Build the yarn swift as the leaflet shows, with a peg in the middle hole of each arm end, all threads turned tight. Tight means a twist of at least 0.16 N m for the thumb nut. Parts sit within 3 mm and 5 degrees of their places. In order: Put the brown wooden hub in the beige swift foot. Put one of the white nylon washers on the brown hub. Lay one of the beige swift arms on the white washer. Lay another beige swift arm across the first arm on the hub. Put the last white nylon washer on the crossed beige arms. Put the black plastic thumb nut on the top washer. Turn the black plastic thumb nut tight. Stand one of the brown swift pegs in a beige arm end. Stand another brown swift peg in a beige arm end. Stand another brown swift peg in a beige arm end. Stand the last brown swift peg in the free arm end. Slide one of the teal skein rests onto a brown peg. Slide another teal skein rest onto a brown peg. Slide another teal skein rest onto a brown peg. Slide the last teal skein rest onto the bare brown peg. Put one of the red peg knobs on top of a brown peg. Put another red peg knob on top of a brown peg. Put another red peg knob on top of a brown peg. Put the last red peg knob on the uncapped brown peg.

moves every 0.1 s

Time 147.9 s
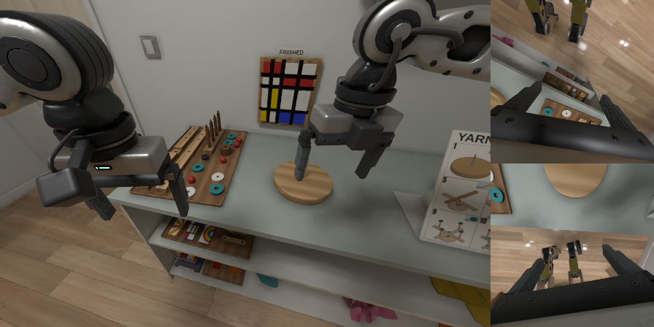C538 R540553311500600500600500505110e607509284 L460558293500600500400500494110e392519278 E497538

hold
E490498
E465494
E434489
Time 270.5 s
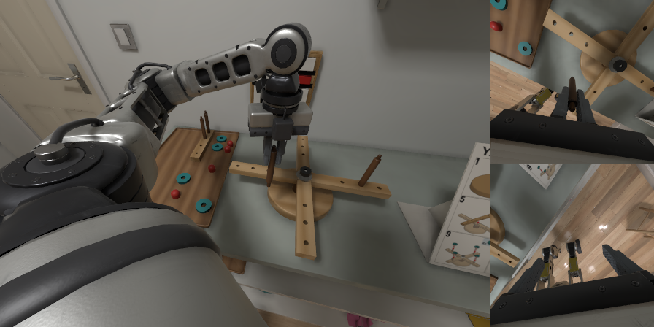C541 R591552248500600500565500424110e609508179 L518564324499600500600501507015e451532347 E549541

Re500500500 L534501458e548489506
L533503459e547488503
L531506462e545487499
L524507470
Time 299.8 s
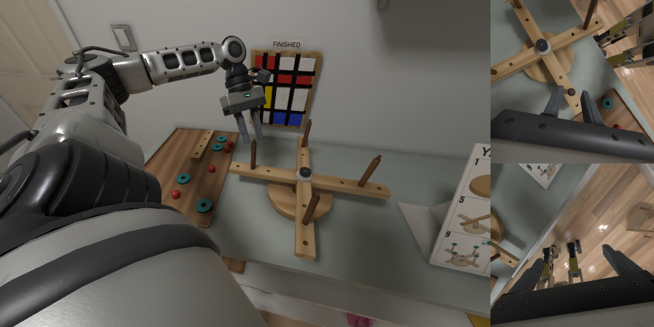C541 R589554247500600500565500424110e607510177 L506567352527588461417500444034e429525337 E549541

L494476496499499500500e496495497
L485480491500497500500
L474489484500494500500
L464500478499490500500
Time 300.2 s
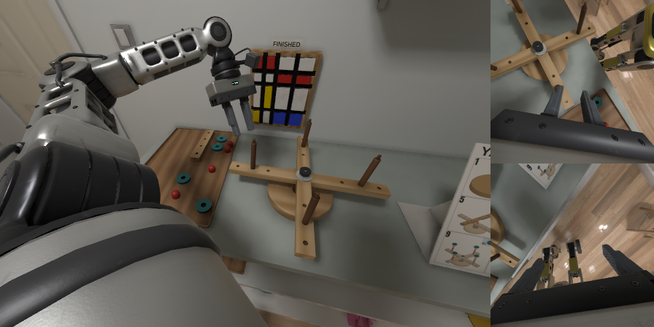C541 R590552248500600500565500424110e609508179 L498558348529588463421500438034e424526335 E549541

L459510475499487499529
L459516475499486499500
L463522477499487500500e473545459
L468529480499488500500e476534456
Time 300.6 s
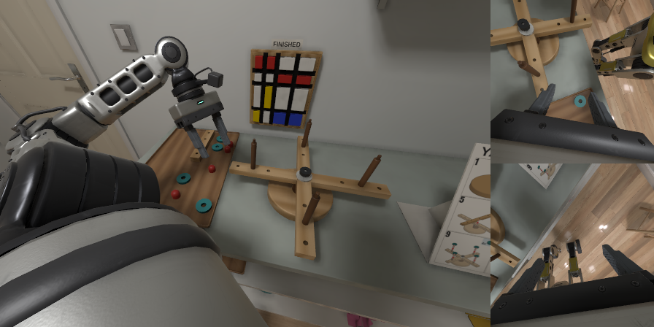C541 R591552248500600500565500424110e609508179 L481566338538587469436501423063e409546319 E549541

L473535484499488500500e474517452
L476541486499487500500
L481546489499487500500
L487550493500487499500e491514458
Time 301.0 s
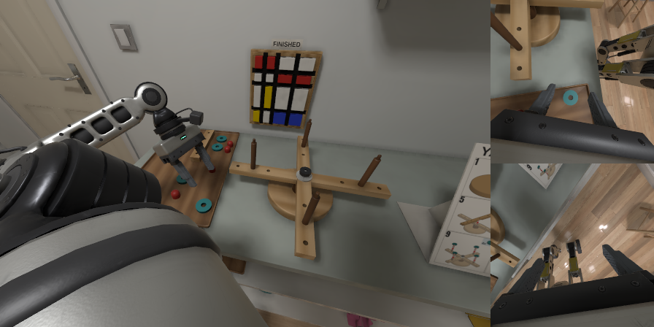C541 R591552248500600500565500424110e609508179 L472585332544587476452500412063e399553297 E549541

L491550496500487499500e495511466
L495549498500490500500e494497479
L497541499500494500500e493485492
L498527499500497500500e494482500
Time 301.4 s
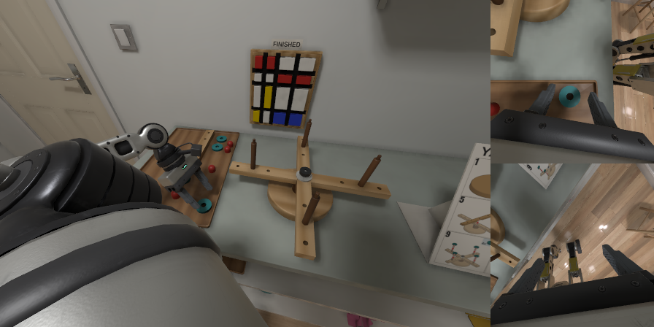C541 R591552248500600500565500424110e609508179 L470605331547586482464500407063e396553287 E549541

L499514500e497487504
L500505500
hold
hold
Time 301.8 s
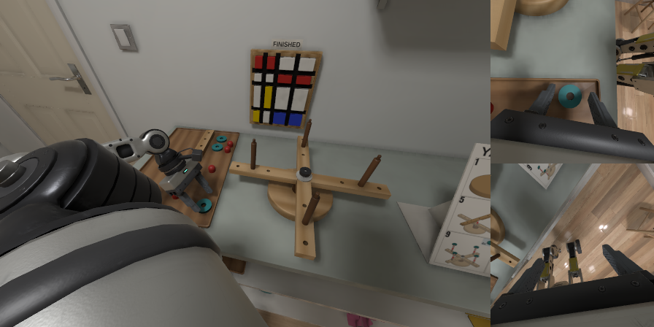C541 R589554247500600500565500424110e607510177 L469609330547586482464500407063e395551287 E549541

L500505500
L500511500
L500513501e500495506
L500513501e499489509
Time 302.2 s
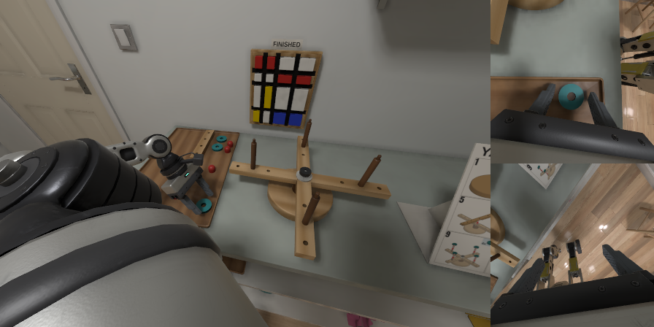C541 R591552248500600500565500424110e609508179 L470612332547586482465500406063e396549289 E549541

L500510500
L500505500
L500502500
hold
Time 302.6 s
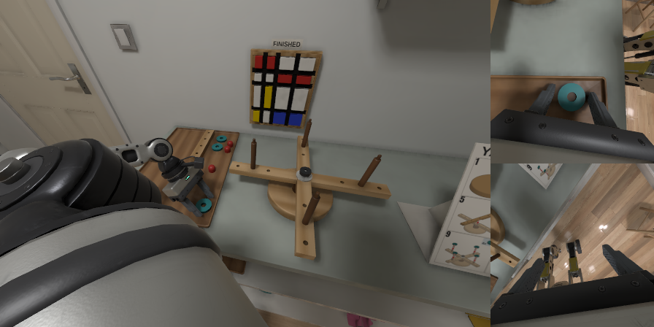C541 R591552248500600500565500424110e609508179 L470614331547586482465500406063e396547291 E549541

hold
L500500500500500500460
L500500500500500500460
L500500500500500500460
L500500500500500500490
L500499500500500500490
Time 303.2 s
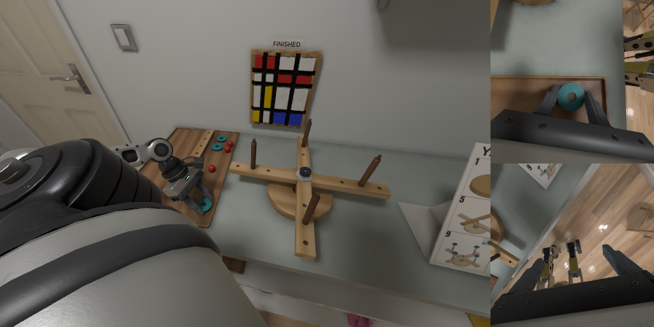C541 R591552248500600500565500424110e609508179 L470614331547586482465500406048e396547291 E549541

L500494500500500500490
L500487499
L504478498
L511472496e500496502
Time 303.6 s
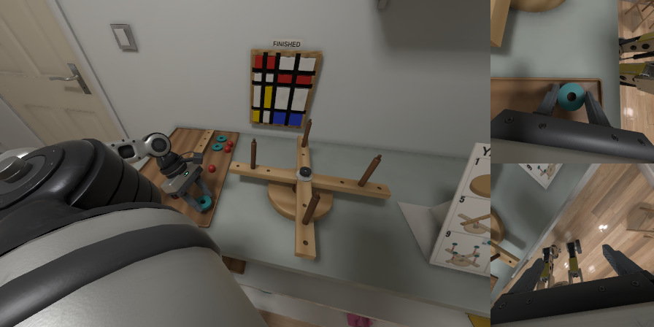C541 R591552248500600500565500424110e609508179 L470608331547586483465500406048e395545290 E549541

L524470493500502500500e503498512
L536471490500503500500e506497524
L542475488500504500500e510496534
L545478487500504500500e514495540
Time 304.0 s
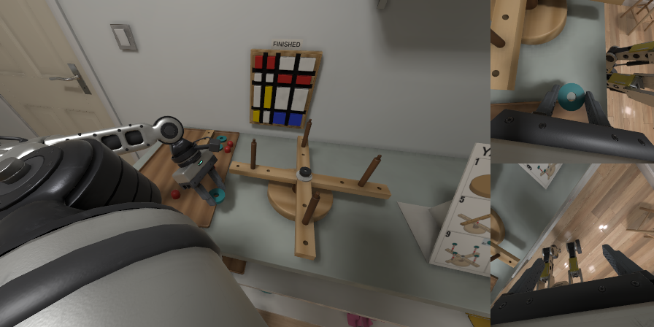C541 R591552248500600500565500424110e609508179 L484596327546587481461500408048e398544300 E549541

L546479487500503500500
L547481487499503499500
L548482490499504499500
L548481493500504499500
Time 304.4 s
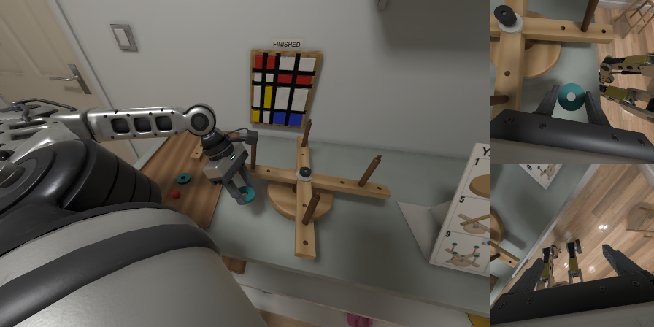C541 R591552248500600500565500424110e609508179 L505587321545587478456500410048e409537322 E549541

L548481497500503499500
L548481500500503500500
L549481503500504500500
L549481505500504499500e551472525
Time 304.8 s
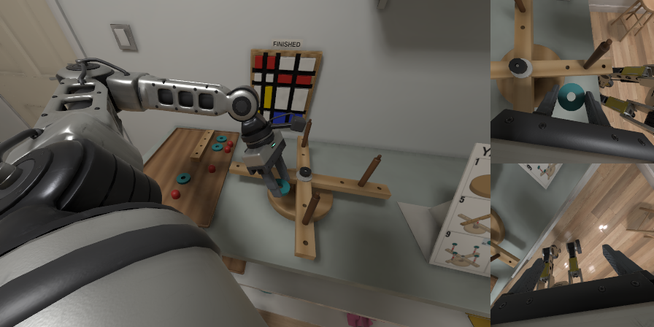C541 R591552248500600500565500424110e609508179 L527579321543587475451499413048e431525339 E549541

L548481507500504499500
L547481509501503499500
L547482510500503500500
L547482512500504500500
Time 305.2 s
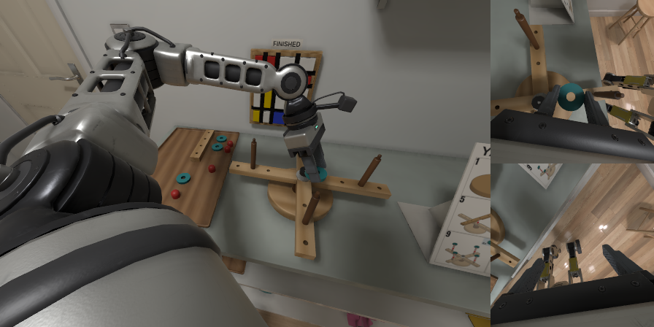C541 R590552248500600500565500424110e609508179 L548570325542587473446499416046e453515346 E549541

L547482513500504499490
L546482513500503499490
L543483514501502500490e543490496
L538485513501501500500
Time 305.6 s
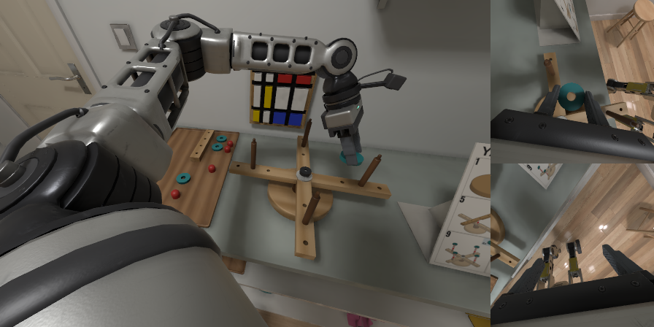C541 R591552248500600500565500424110e609508179 L568562330540587471442499419045e474511345 E549541

L528489510
L517494507500500499500
L507497503
hold
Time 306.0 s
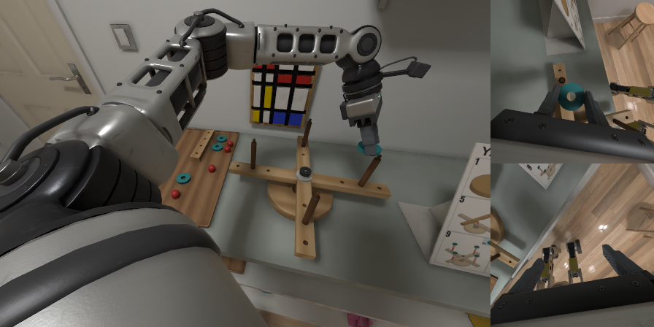C541 R590552248500600500565500424110e609508179 L576559333541586470442500419045e482511344 E549541

hold
L500500501
hold
hold
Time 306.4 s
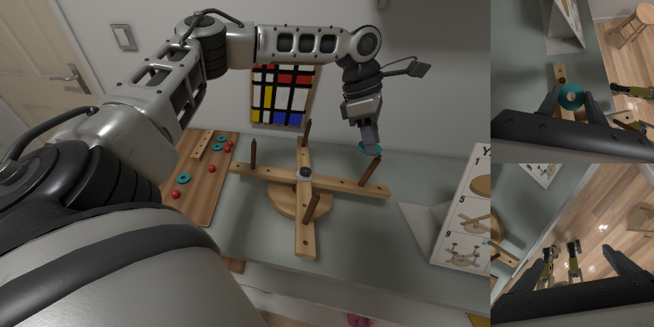C541 R591552248500600500565500424110e609508179 L577559333541586471442500419045e482511344 E549541

L505501500
L510502500
L515503501
L517503501
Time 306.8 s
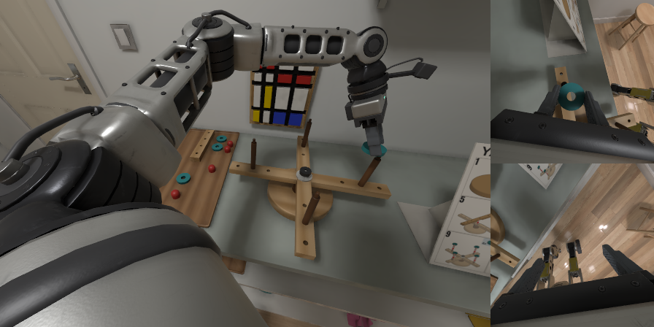C541 R591552248500600500565500424110e609508179 L580560333541586471442500419045e486512343 E549541

L516504501
L513505501
L508506501
L504506500
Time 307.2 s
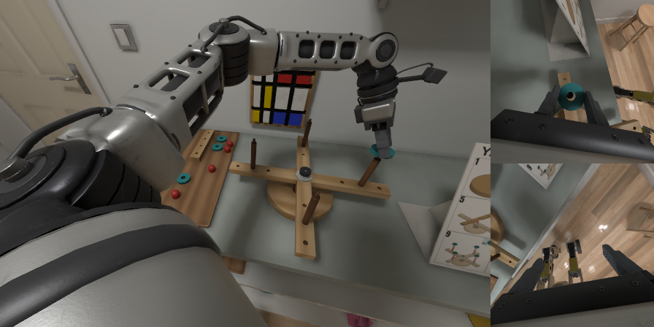C541 R591552248500600500565500424110e609508179 L586562334541587471442500419045e492513341 E549541

L501508500
L500510500
L500512500
L500513500
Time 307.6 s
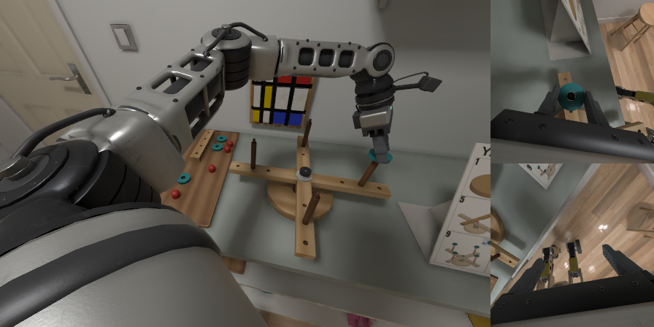C541 R591552248500600500565500424110e609508179 L587566334541586471442500419045e492515342 E549541

L500516500e501502500
L500520501e501506501
L500523500e501511502
L499526500e501513502
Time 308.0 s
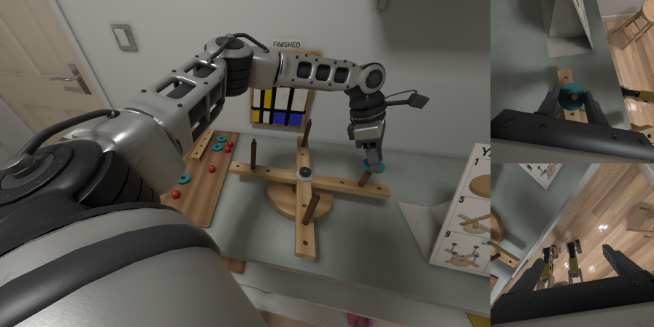C541 R589554247500600500565500424110e607510178 L586575332541587471441500419045e492520341 E549541

L500527500e502512501
L500526500e502510500
L500522500e502510500
L500517500
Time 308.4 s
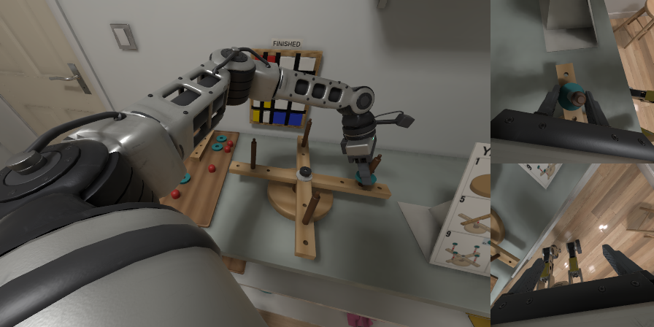C541 R591552248500600500565500424110e609508179 L586586334541586471442500419045e494523342 E549541

L500512500
L500508500
L500507500
L500507500
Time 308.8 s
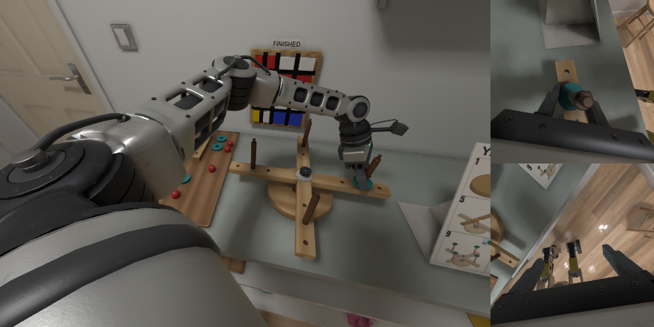C541 R591552248500600500565500424110e609508179 L586590334541586471442500419045e494526342 E549541

L500504500
hold
hold
L500500500500500500518
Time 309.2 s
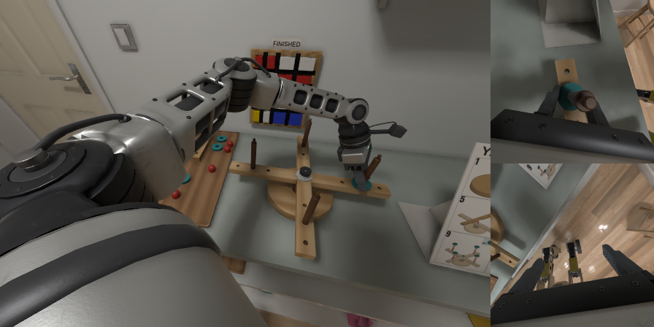C541 R591552248500600500565500424110e609508179 L586591334541586471442500419045e494526342 E549541

hold
hold
hold
L500497500
L500490500
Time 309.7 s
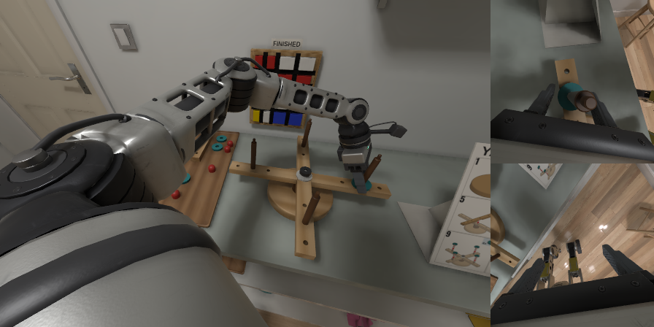C541 R591552248500600500565500424110e609508179 L586591334541586471442500419063e494526342 E549541

L498483502
L493477504
L486477509500498500500
L479480514500496500500
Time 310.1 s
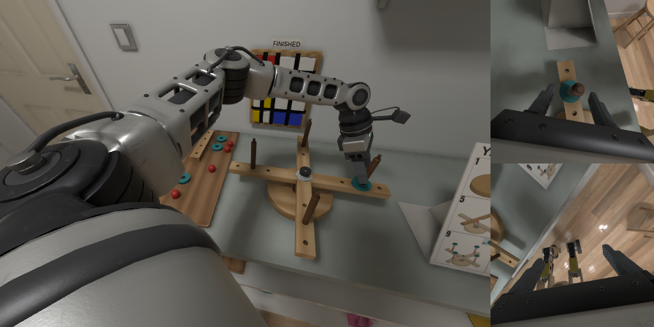C541 R590552248500600500565500424110e609508179 L583582336541586471443500418063e490522344 E549541

L470486520500494500500e468487507
L463491525500491501500
L458495528500488500500
L456499530500488500500
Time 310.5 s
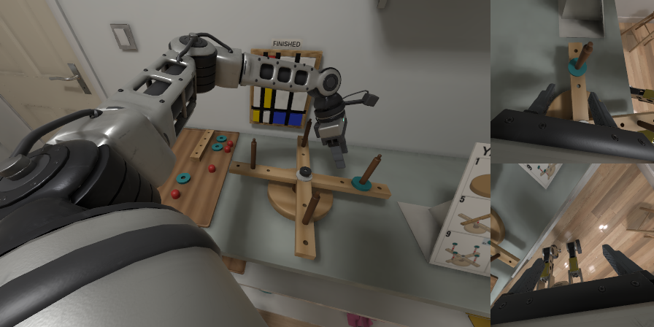C541 R591552248500600500565500424110e609508179 L568577346545587478454501411063e473518347 E549541

L455503530500488500500
L456506530500487501500
L456507530499487501500e461504496
L455508530499487500500e462505494
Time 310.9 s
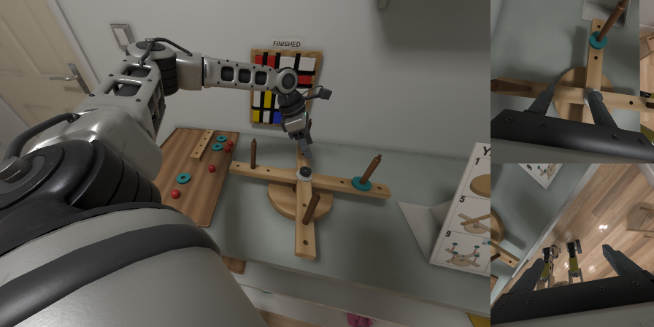C541 R591552248500600500565500424110e609508179 L548579360548587486473500404063e454520346 E549541

L455509530500487500500
L456510530501488500500
L456511530500488500500
L456511530500487500500
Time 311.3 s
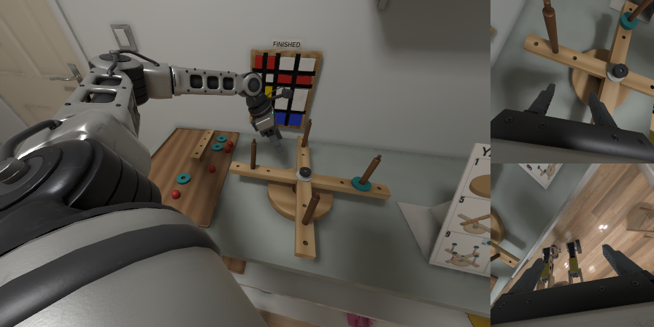C541 R589554247500600500564500424110e607510177 L528586372550586496491500400063e437527341 E549541

L456511530500487501500
L456512530500487501500
L456513530500487500500
L455513530500487500500
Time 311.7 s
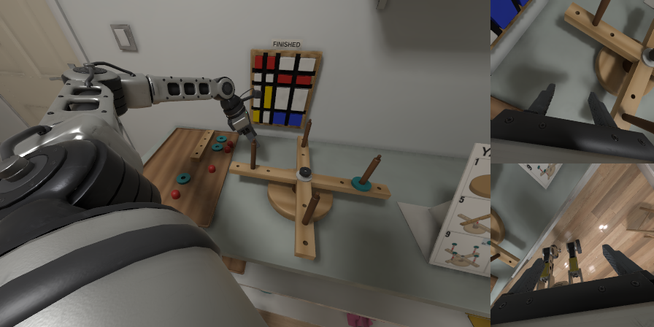C541 R589554247500600500564500424110e607510177 L508591385550586506511500401063e426531336 E549541

L455514529500487500500
L456514529500487500500
L457515529500488501500
L457517529500488500500
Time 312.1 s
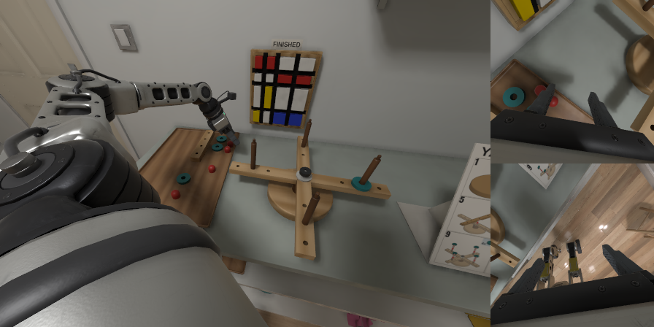C541 R589554247500600500564500424110e608510177 L488597399548587515530499405063e422532333 E549541

L459519528501490500500
L462521525501493501500
L472520518
L484516510500499500500
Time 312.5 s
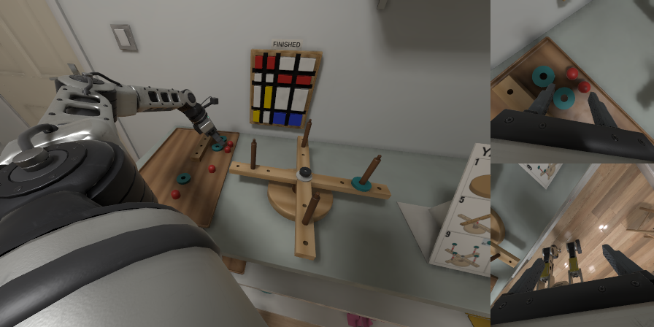C541 R589554247500600500565500424110e608510177 L472606409546587520540500409063e424533334 E549541

L493510505
L498505502
hold
L500500499
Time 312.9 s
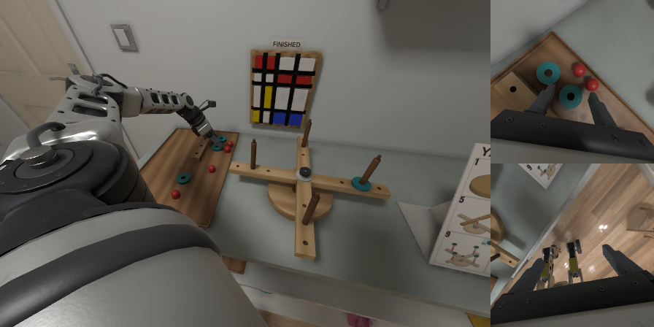C541 R589554247500600500565500424110e607510177 L470609411546586521541500409063e425534336 E549541

hold
hold
L500505500
L500511499
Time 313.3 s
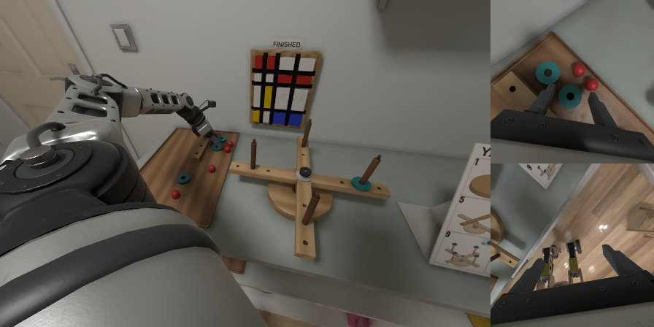C541 R589554247500600500565500424110e607510177 L471609410546586521541500409063e425534336 E549541

L500514499
L500514500
L500510500
L500505500
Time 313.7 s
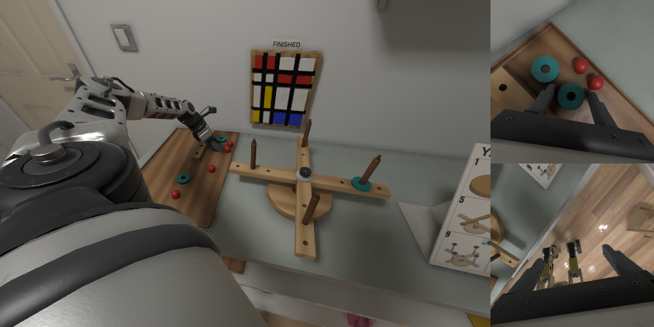C541 R589554247500600500565500424110e607510177 L470615410546587521541500409063e428535337 E549541

hold
hold
L500500500500500500460
L500500500500500500460
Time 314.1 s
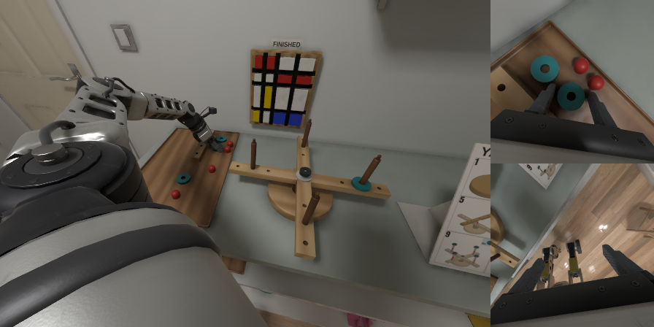C541 R589554247500600500565500424110e607510177 L471615410546587521541500409049e428535337 E549541

L500500500500500500460
L500500500500500500490
L500499500500500500490
L500494500500500500490
L500487498
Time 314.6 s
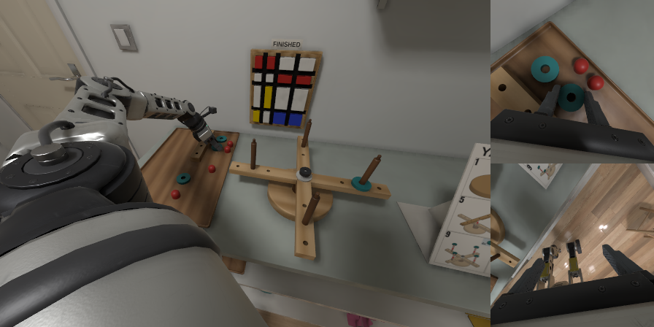C541 R589554247500600500565500424110e607510177 L470614410546587521541500409045e427535337 E549541

L501478491500501500500
L501471482500503500500
L501470468500508500500
L502472458499513500500
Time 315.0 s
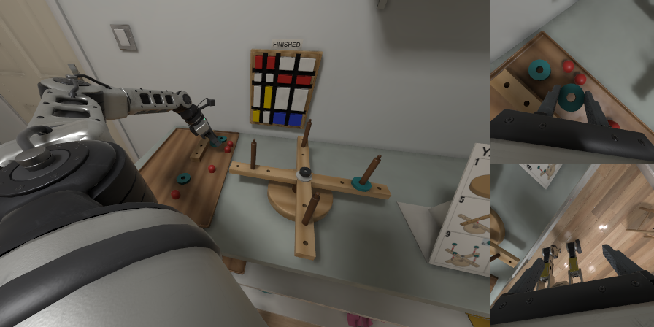C541 R589554247500600500564500424110e607510177 L471603402547587518535501406045e417533329 E549541

L502475452499517500500
L502479449499518500500e476507473
L502482449500518499500
L503484450499518499500
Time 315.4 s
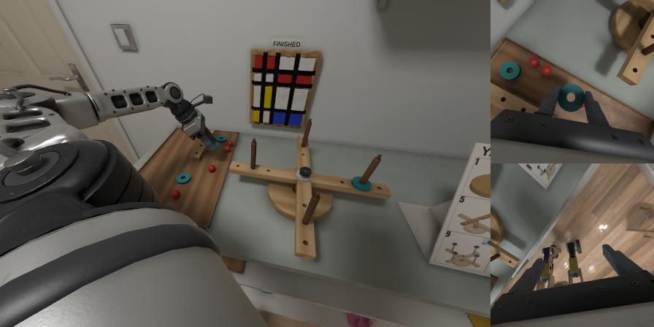C541 R590552248500600500565500424110e609508179 L472591382550587506511501401045e406534318 E549541

L506485452499517500500
L510486454499517500500
L515485456499517500500e494501490
L520484456499518500500e497502495
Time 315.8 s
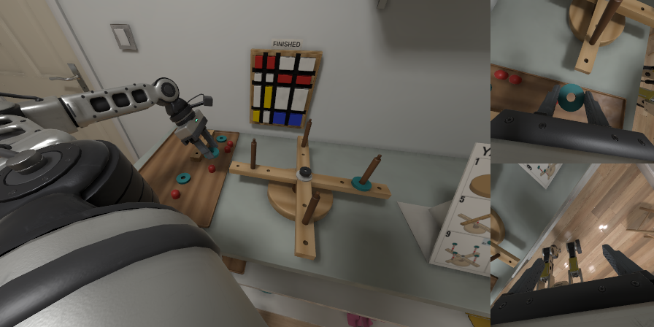C541 R591552248500600500565500424110e609508179 L476585361549587494486501401045e402534311 E549541

L525483457499518500500e501500502
L529483459499518500500e505499509
L533483461499519499500e511499517
L535482463499519499500e514497522
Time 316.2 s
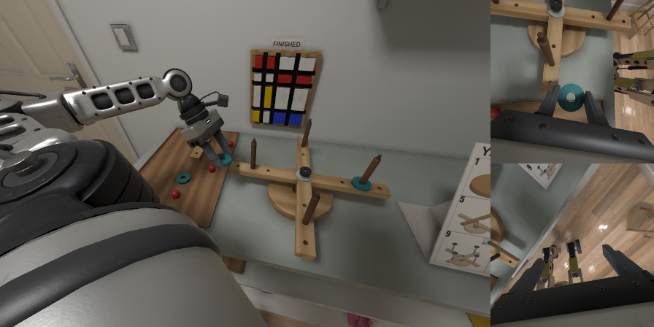C541 R591552248500600500565500424110e609508179 L489577343546587480459500409045e404534314 E549541

L537482465500518500500e520494528
L539483467500518500500e526493533
L540483470499518500500
L540483472499518500500
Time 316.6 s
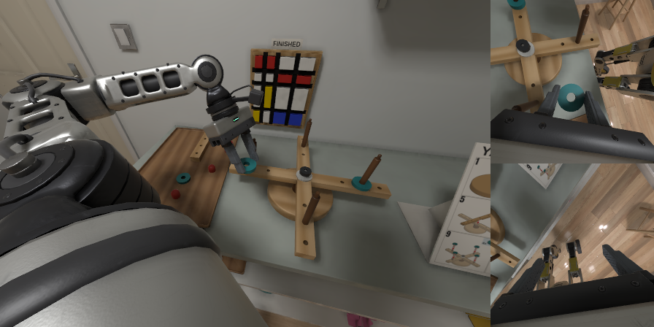C541 R591552248500600500565500424110e609508179 L505569328538587468435500424045e415531328 E549541

L541483473500518499500
L542484474500516499500
L541485477500512499500e547486525
L537487481500507500500e543485518
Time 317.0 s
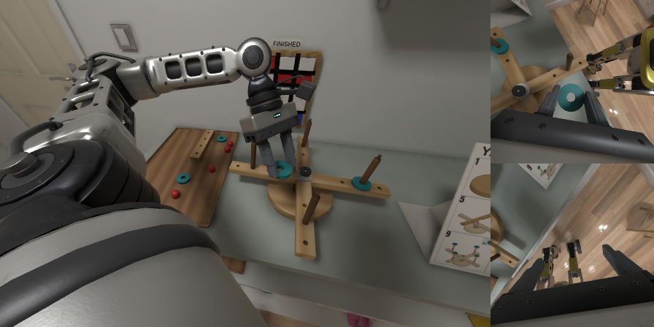C541 R591552248500600500565500424110e609508179 L524562317529587460419500441045e436525342 E549541

L528490486499503500500
L517494492
L507497497500500499500
hold
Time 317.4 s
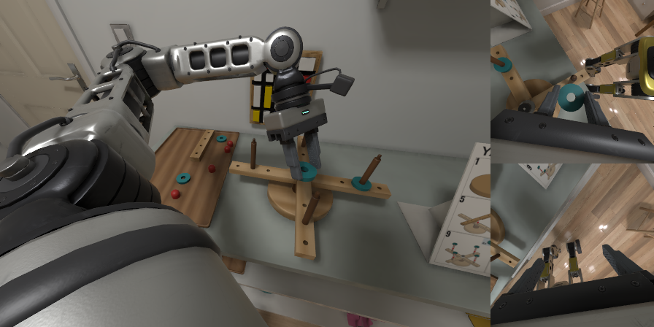C541 R590552248500600500565500424110e609508179 L532559313528587458417500444045e446522345 E549541

L500500500
hold
L501500500
L502501497
L504501493
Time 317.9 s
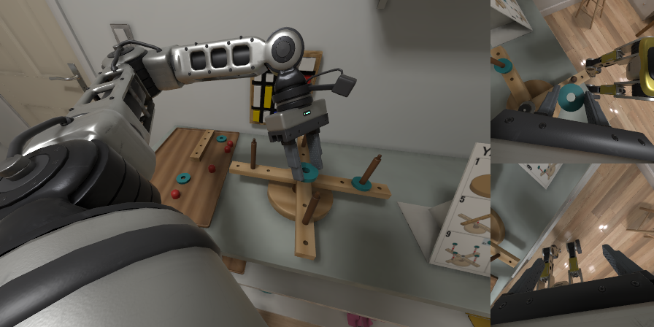C541 R591552248500600500565500424110e609508179 L533559312528587459417500444045e446522345 E549541

L507502489
L508502487
L508503487
L508503488
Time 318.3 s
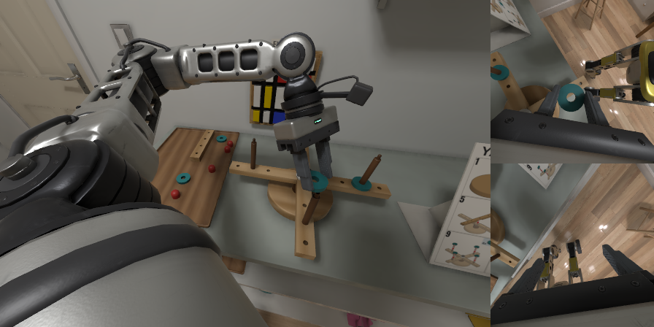C541 R590552248500600500565500424110e609508179 L536560306528587459417500444045e450521346 E549541

L506504490
L505504493
L503504496
L501505498
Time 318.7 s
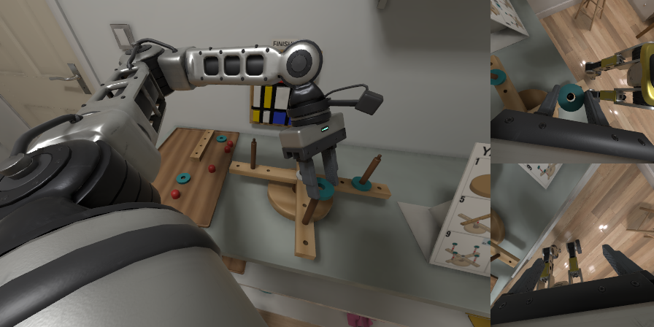C541 R591552248500600500565500424110e609508179 L538562304528587459417500444045e453521346 E549541

L500508499
L500511500
L500512500
L500512500
